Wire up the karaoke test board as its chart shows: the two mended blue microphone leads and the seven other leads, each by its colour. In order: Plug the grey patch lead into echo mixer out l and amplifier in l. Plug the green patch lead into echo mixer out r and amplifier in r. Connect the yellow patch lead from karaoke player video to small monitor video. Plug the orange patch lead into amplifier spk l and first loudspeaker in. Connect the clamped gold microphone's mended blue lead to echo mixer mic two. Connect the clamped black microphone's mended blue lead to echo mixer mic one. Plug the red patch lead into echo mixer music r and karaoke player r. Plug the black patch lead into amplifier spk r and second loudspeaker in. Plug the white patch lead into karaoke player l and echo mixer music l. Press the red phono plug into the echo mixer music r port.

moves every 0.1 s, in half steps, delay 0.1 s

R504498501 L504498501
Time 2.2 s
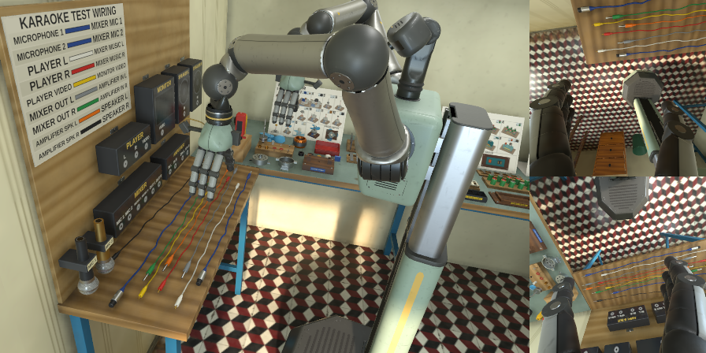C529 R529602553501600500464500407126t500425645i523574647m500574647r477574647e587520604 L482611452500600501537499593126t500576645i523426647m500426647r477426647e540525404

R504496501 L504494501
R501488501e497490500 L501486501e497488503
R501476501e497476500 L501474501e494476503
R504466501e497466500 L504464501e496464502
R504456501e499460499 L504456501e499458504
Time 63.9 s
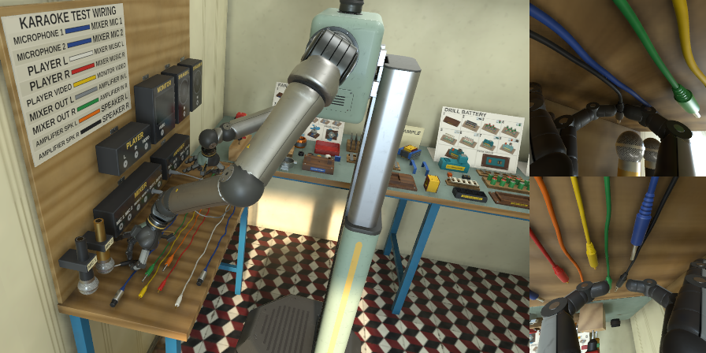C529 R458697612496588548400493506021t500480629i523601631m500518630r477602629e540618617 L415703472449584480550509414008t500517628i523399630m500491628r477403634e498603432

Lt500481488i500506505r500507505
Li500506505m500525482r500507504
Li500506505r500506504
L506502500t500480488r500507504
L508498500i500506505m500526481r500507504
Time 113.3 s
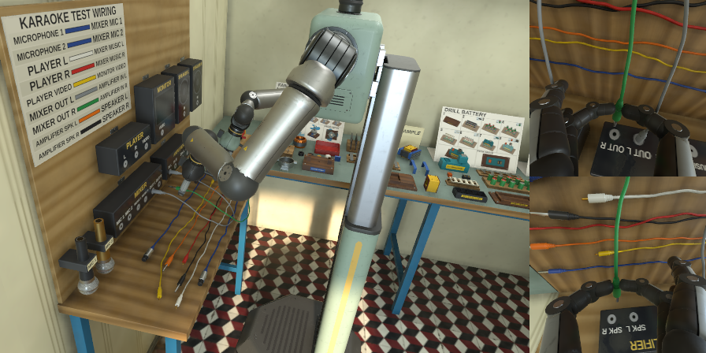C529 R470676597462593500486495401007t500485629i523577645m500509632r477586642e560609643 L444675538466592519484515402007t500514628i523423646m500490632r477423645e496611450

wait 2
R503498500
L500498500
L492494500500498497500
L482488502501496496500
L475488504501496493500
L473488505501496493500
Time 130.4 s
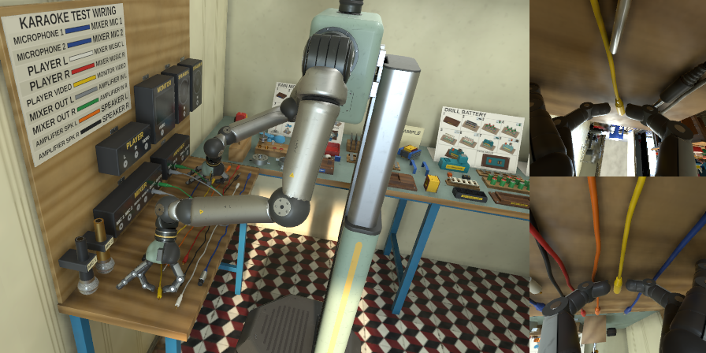C529 R464703602496590544400497497019t500481629i523603629m500518631r477602629e539618615 L444703444495589455600505499018t500519629i523397629m500483631r477398630e527619439

Ri500499502 L501506501
R501506501
Rt500499501
Rt500500501m500498500 Lt500500501m500502500
Rt500504501m500495500 Lt500497501m500505500
Rm500495500 Lm500505500
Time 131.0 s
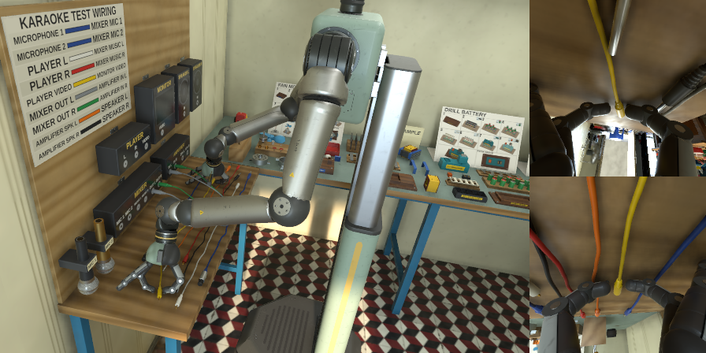C529 R464704602495590544400496497018t500482628i523604628m500517631r477602629e539618615 L444703444494589455600506499017t500518628i523396628m500484631r477398630e526619439

Rm500495500 Lt500496501m500505500
Rt500503501m500495500 Lm500505500
Rt500503501m500495500 Lt500497501m500505500
Rm500495500 Lt500501500m500501499
Rt500502499m500494497 L501506501t500495497i500504504m500510493r500502502
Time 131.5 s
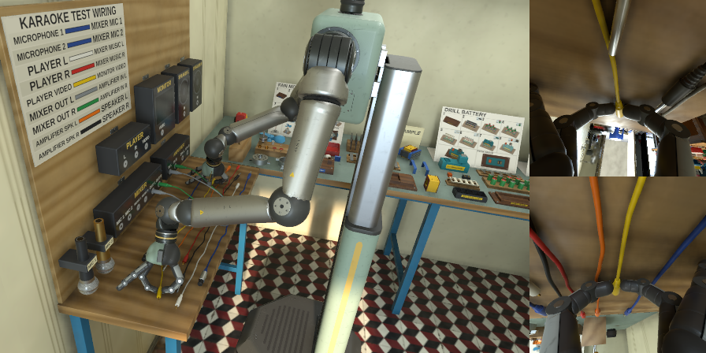C529 R464704602495590544400496497007t500485628i523604628m500510631r477602629e539618615 L444703444494589455600506499008t500515629i523396628m500490631r477398630e526619439

Rt500509495i500494505m500484489r500495504 Lt500488493i500506505m500520486r500505504
Rt500516490m500475481r500494505 Lt500484490m500525481r500506505
R503506500t500517489m500473479r500494505 Li500506505r500506505
Rt500518489i500494505r500494505 Lt500482489i500506505m500525482r500506505
Rt500518488r500494505 Lr500506505
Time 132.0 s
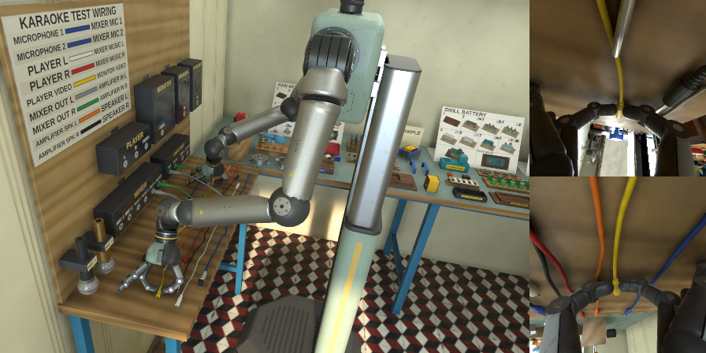C529 R464704602495590544400495497005t500486628i523603629m500509631r477597634e539618616 L444703444494589455600506499005t500515628i523397629m500492629r477404635e526619439

Ri500494505m500473478r500493505 Lm500525481r500506504
Rr500493504 Li500506505
Rr500493504 L503504500r500503502
R503498500r500493504 L503498500r500505503
R504490501r500493504 L503490500
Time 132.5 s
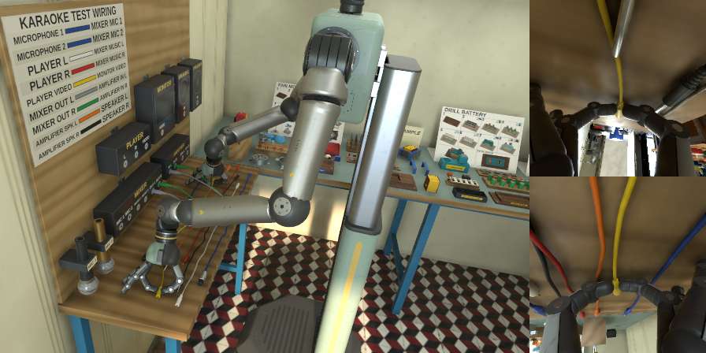C529 R464704602495590544400495497005t500486629i523602629m500509631r477587641e539618616 L444703444494589455600506499005t500515629i523398630m500492630r477411640e526619439

R504482501 L504482501
R506474500t500519487i500494505r500496502 L504476501t500482487i500506505r500502501
R508466500t500516490i500494505m500476482r500496502 L507470501t500485489i500506505m500522484r500503501
R511458500t500512493i500493505m500481487r500495502 L510464501t500489492i500507505m500517489r500504502
R522446496t500509495i500493504m500485491 L517454499t500492495i500507505m500512493r500504502
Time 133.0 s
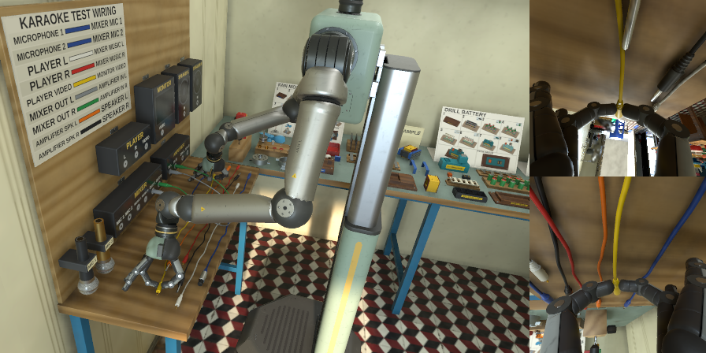C529 R464697602496590544400496497005t500486629i523594636m500509631r477579645e542619616 L445697444494589455600506499005t500514629i523406636m500491630r477417643e528619438

R532434494500500500500i500493504 L527444497i500507504r500504502
R552430491t500510493i500493504m500484489 L538434494500502500500t500491494i500507504m500514492r500502501
R572434487t500512492i500493504m500481487r500501500e569520482 L551432495500506500500t500489492i500506503m500516489
R590460482t500514491i500493504m500479485r500501499e576516488 L569450499500516500500t500487491i500506503m500519487r500501500
R600486477t500515490i500493503m500476482e575506504 L586472501500524500500t500485490i500505502m500521485
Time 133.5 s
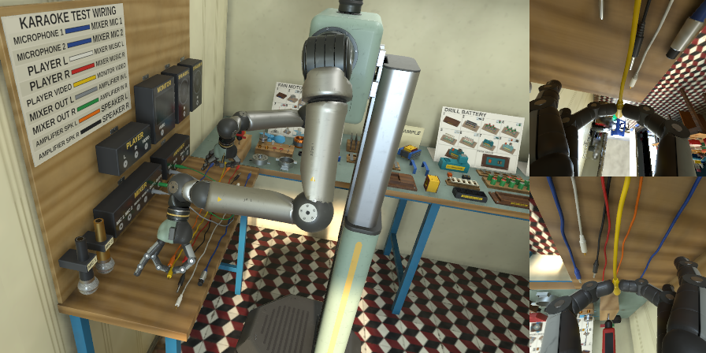C529 R478680599495590543400496497005t500486629i523583642m500509631r477577646e557624614 L454681443492589456600506495005t500515629i523416642m500492631r477421645e540619435

R604498476t500517488m500474479e574500514 L593488502499528499500t500484488i500505502m500523482
R599502475t500519487m500472477e567496516 L586496503499528499500t500482487m500525480r500501500
R588502478e556492516 L577500502500526500500t500483488i500502501m500524482
R567500483500498500500e542492514 L561500505501524499500t500487491i500504502m500519487r500503501
R531492487501492499500t500517487m500473478e520496508 L531492520499522499500t500490493i500505502m500514491r500504502
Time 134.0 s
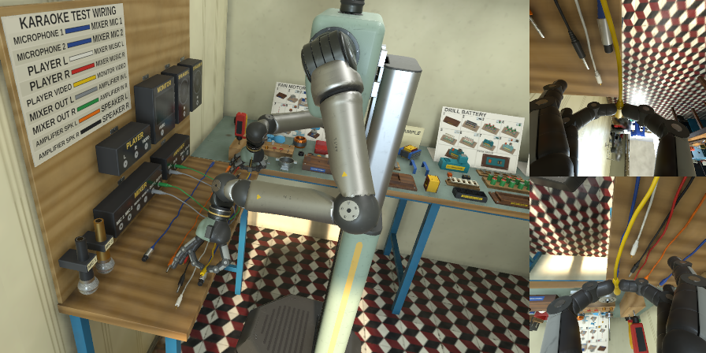C529 R504679592495590544400496497005t500486630i523577645m500509631r477577645e576623617 L477679443481589459595506469005t500514629i523422645m500491631r477423645e559606420

R498482493501484499500t500514490i500498501m500478483r500498501 L500480535497524500500t500492494i500503501m500512493r500502501
R480474495501478499500t500510493i500496502m500483488r500496502 L482472549499528499500t500491494i500499500m500513492r500499500
R473468494501474499500t500509494i500498501m500485490r500498501 L481470559497532497500
R473466494504472498500r500501500 L481466562497534500500i500498499r500498499
R474464493503472500500i500502499 L481464562497536500500
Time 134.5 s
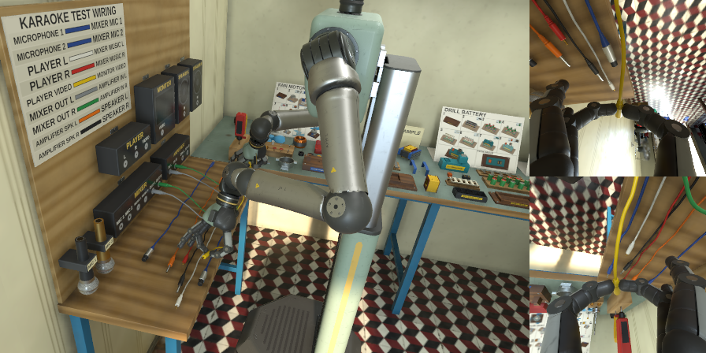C529 R501673590488589543402497478005t500486630i523575646m500509632r477574646e577623618 L476673455471588463583504445005t500514629i523423646m500491631r477424646e552601412

R474464493503470500500 L481464562497536500500t500489492i500499499m500516490
R474464493503470500500 L481466562497534500500t500487491m500519488e474522519
R471464493503470500500 L480466563497534500500t500485489m500521485r500499500
R471464493503470500500 L481464564496536499500t500484488m500523482
R473464494503470500500 L480464563497536500500t500482487m500526480
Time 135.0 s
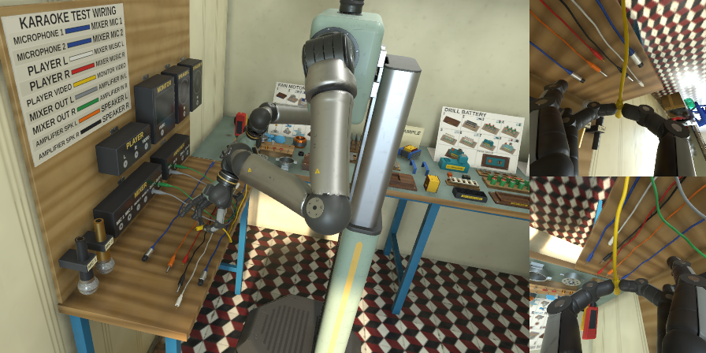C529 R493663588476588540413498451005t500486630i523577645m500509632r477577646e574624617 L469663473460587472560502420005t500514629i523423645m500491631r477422645e543605415

R473462494503472500500 L480466563497536500500
R474464493503472500500 L481466562497536500500t500481486m500527479
R474464493503470500500 L481464562497536500500t500482487m500525482r500501500
R474464493504470501500e493506478 L480462563497536500500t500483488i500501501
R473464494504470501500e493506472 L480462563497536500500t500486490m500521486r500501500
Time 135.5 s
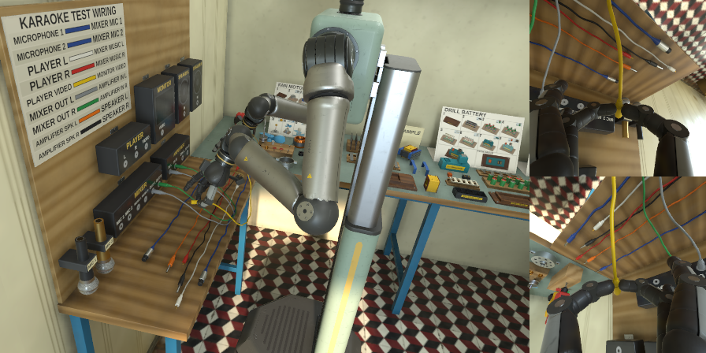C529 R484653586465587534430500428005t500486630i523577645m500509632r477577646e572625614 L463654491453587485529499404005t500514629i523423645m500491631r477423646e540613425

R473464494503470500500e492506473 L480460560497536500500m500520487
R473462494503470500500e492508471 L478458562496536502500t500490493i500502501m500515492r500502501
R473462494503470500500e491508465 L477456563496536502500i500501500m500514492r500501500
R471462493503470500500 L474454561497534500500t500489493m500516491r500499500
R471464493503472500500 L465456555497530497500t500488492i500499499m500518488
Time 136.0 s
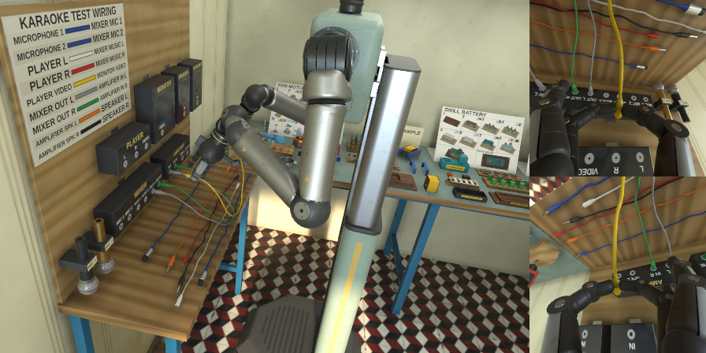C529 R476644584457587525454502411005t500486630i523577645m500509632r477577646e570627605 L457642508450586499495495400005t500514629i523424646m500491632r477425646e540623444

R474464493503472500500 L451456547497524494500t500486490i500498499m500521485
R476466494504474501500 L442460536498516493500t500485489m500524482
R477470495504476501500 L439468525497508492500t500483488m500526480
R483474495503480500500 L441474514497502492500t500482486m500528477
R487480493503484500500 L448476509498500493500t500485489i500501501m500524482r500501500
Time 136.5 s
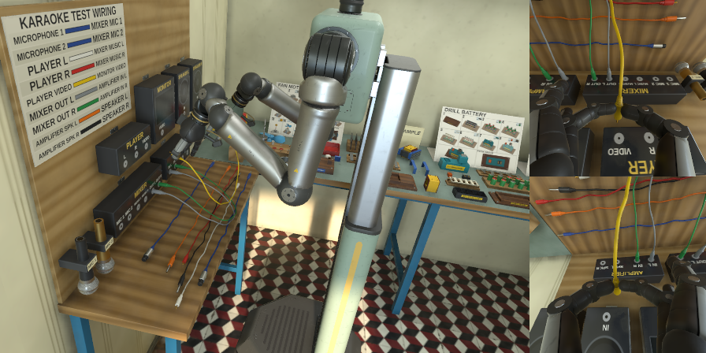C529 R468635582452586515477505403005t500486630i523577645m500509632r477577646e567628592 L442632519456590505478494403004t500513629i523423645m500491632r477423646e533628475

R491484495501488501500 L459482506498500496500t500488492i500504502m500520487r500503501
R494488497500492500500 L472486504498500496500t500491494i500503501m500515491
Li500501500r500501500
L500496500i500498499r500499499
hold
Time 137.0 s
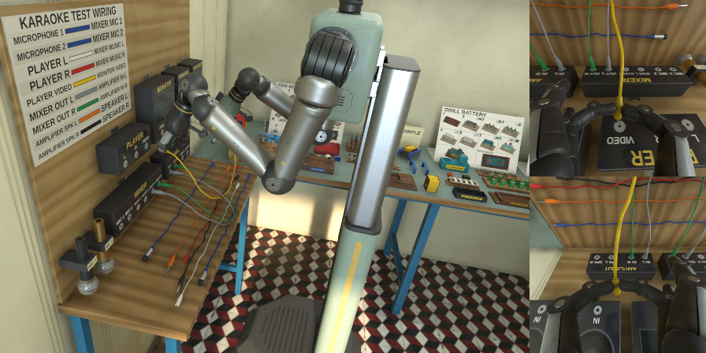C529 R466632581451587512485505401005t500486630i523577645m500509632r477577646e565628584 L433629520461592504478495403004t500513629i523426646m500491632r477425646e522625485

hold
hold
Le491500481
Le483500457
Li500499500r500499500e478498447
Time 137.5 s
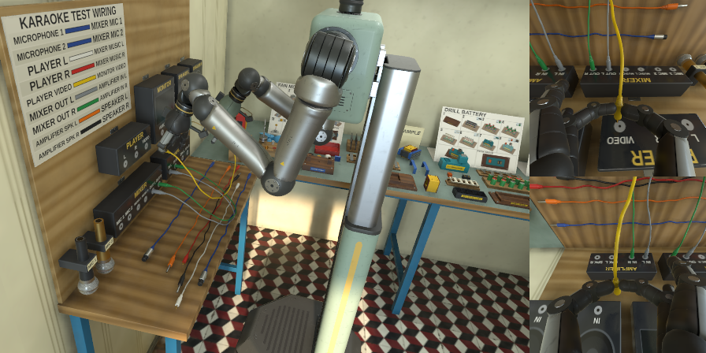C529 R466632581451587512485505401005t500486630i523577645m500509632r477577646e565628584 L433629520460592504478494403004t500513629i523424646m500491632r477424645e522626483

Le477494449
L503500500e474492452
Le471490454
Le469486457
Le466484460
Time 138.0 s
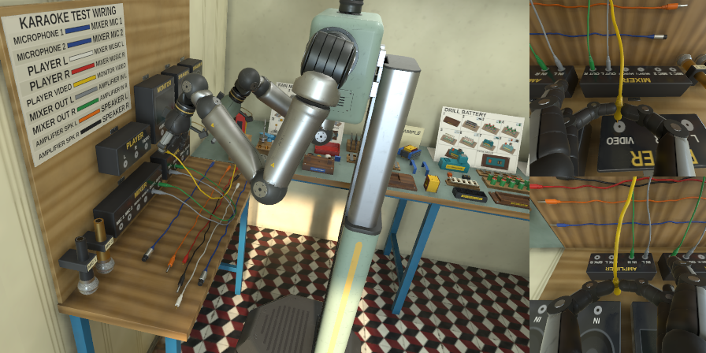C529 R466632581451587512485505401005t500486630i523577645m500509632r477577646e565628584 L433629520460592504478494403004t500513629i523423646m500491632r477423645e515624469

Le463482463
Le462478465
L503498500e461476469
Le458474472
Le455472475
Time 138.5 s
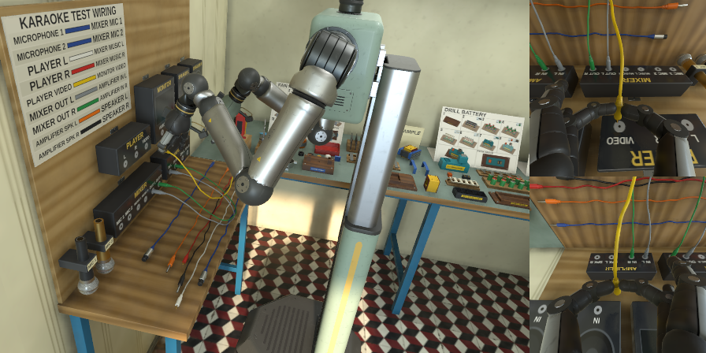C529 R466632581451587512485505401005t500486630i523577645m500509632r477577646e565628584 L433629520460591504478494403004t500513629i523423646m500491632r477423645e505619458

Le455470478
Le455466481
L503498500500500497500e454462482
Le466472490
L503498500500500500500
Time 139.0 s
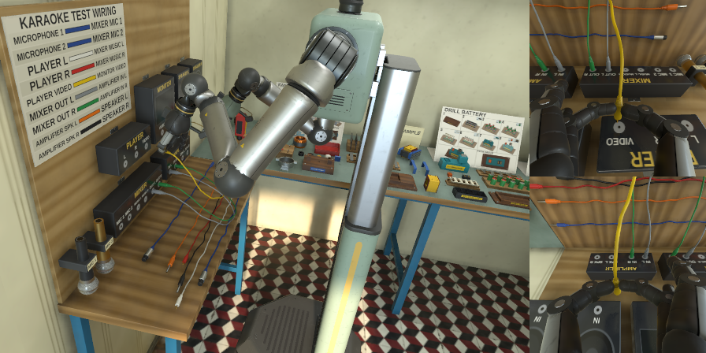C529 R466632581451587512485505401005t500486630i523577645m500509632r477577646e565628584 L433629520460592504478494403004t500513629i523423646m500491632r477423645e493609451

hold
hold
hold
Lt500491495m500515490
R499498501 L500500503
